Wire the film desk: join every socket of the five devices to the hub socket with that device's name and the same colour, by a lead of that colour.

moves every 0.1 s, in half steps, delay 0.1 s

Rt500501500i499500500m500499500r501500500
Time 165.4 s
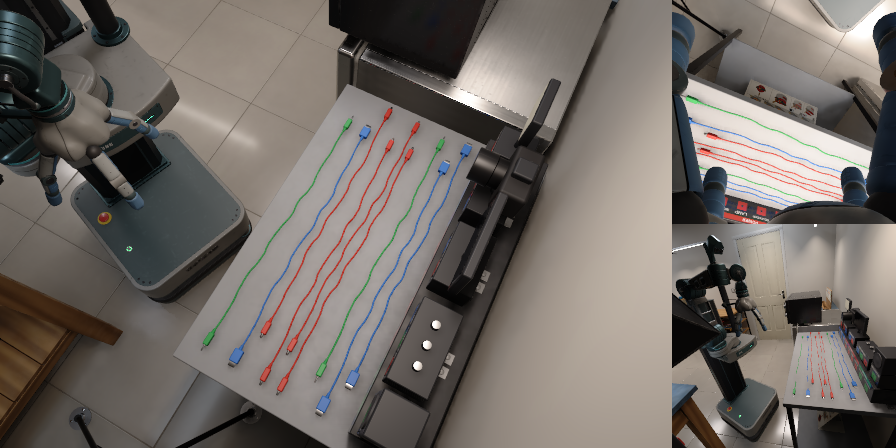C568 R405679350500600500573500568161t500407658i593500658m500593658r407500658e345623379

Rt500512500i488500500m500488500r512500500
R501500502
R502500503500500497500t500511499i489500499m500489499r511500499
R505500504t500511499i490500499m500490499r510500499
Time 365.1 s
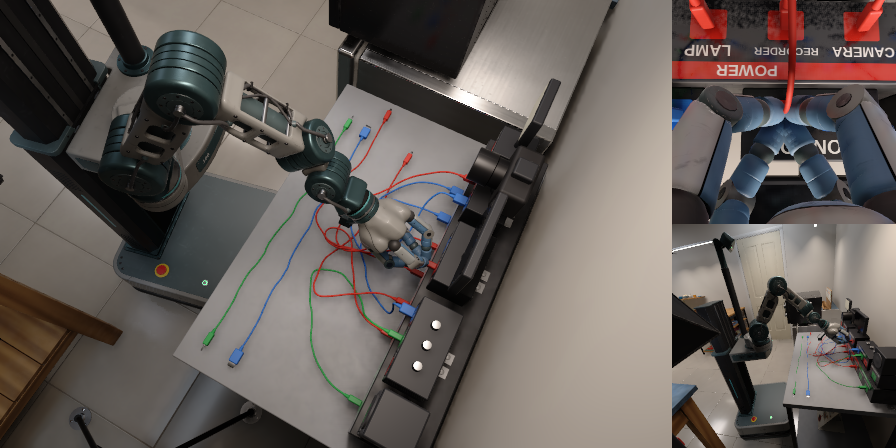C568 R544727326570562465571445544001t500488656i513500656m500508654r492500655e451634357

R500498500t500485500i511500499m500516502r484500501
R498498500t500479502i520500501m500525504r475500503
R487496507t500478503i522500502m500523504
R473492515t500489501i514500502
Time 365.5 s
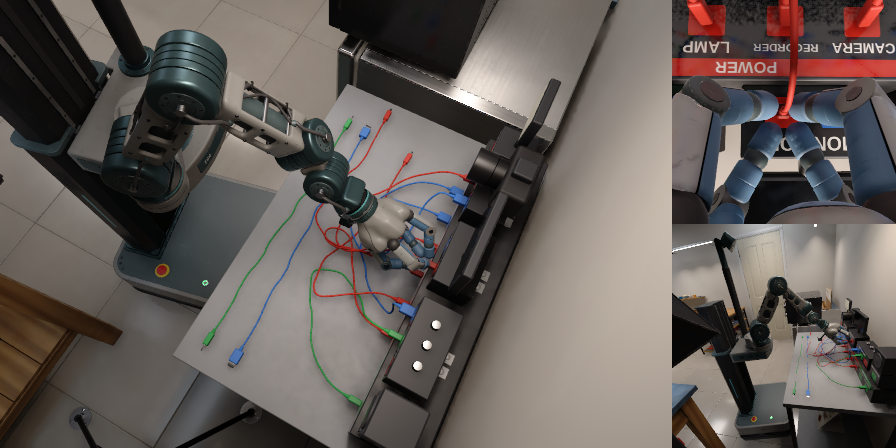C568 R544726326571560465570444544026t500476656i522500656m500520655r480500655e451634357

R456488525t500498500i505500500
R441484534500498500500i499500500
R435480551500488504500i499500500
R437478565503476506500
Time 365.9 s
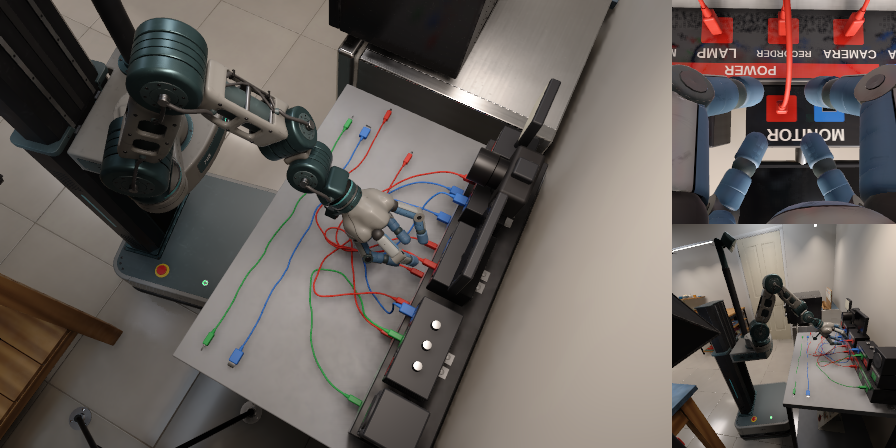C568 R536724331572560465569443545049t500466657i535500657m500534657r466500658e443630360

R453482567503468508500
R471486563503464508500
R484492562503462510500
R492492559503462510500
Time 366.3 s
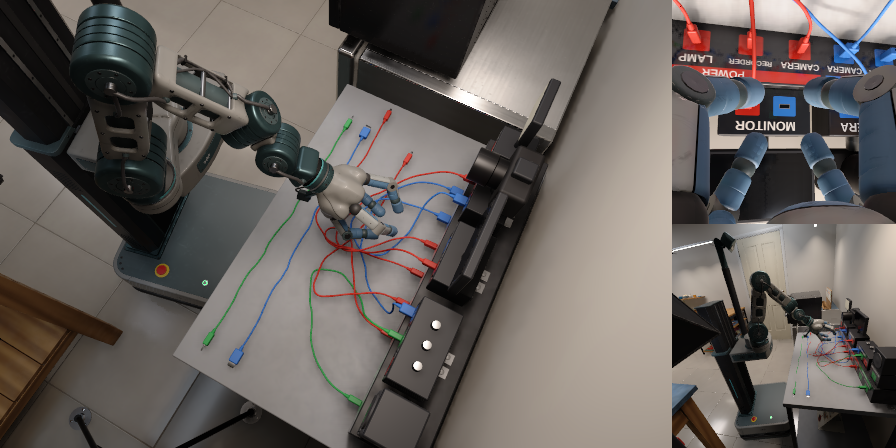C568 R525720345575564481561446558049t500466657i534500657m500534657r466500658e428626359

R494494555501462510500
R494496555501462510500
R494500557501460510500
R494500557501462508500
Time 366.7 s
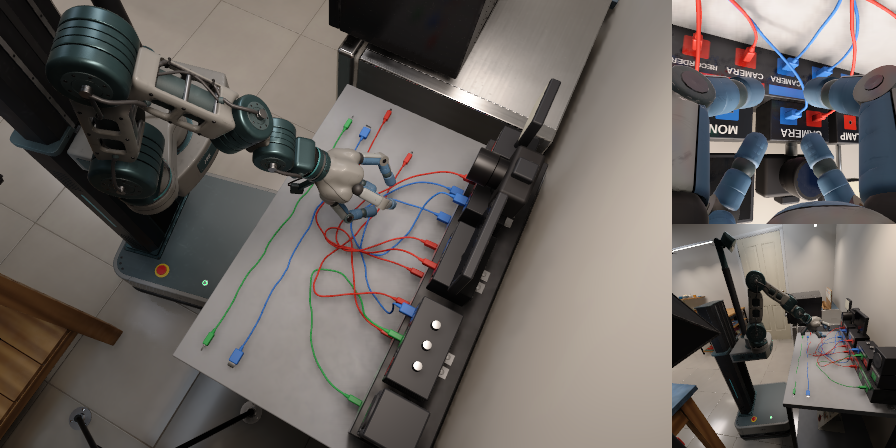C568 R524719357572569501547449572049t500466657i534500657m500534657r466500658e424625358

R494504557499462508500
R494506557499462508500
R494508555499462508500
R494508555497462508500
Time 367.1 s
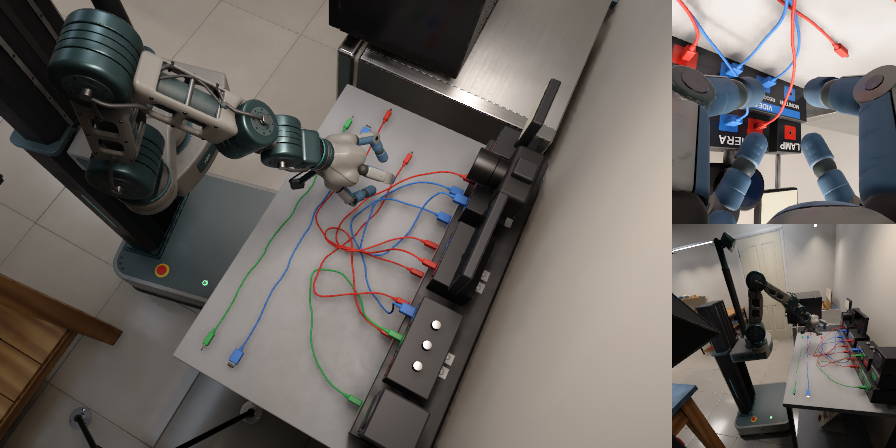C568 R522720370565573520529452583049t500466657i534500657m500534657r466500658e425625357

R494510557497464508500
R494514559497464506500
R494516557497464506500
R492516557495462507500
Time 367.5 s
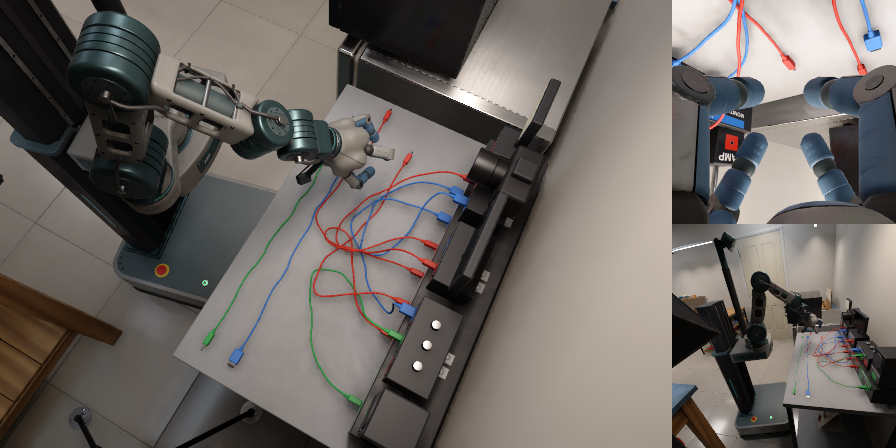C568 R520722383553577534508455589049t500466657i534500657m500534657r466500658e431626357

R492516557495462507500
R492518557495464507500
R494518557495464507500
R494518555494466505500
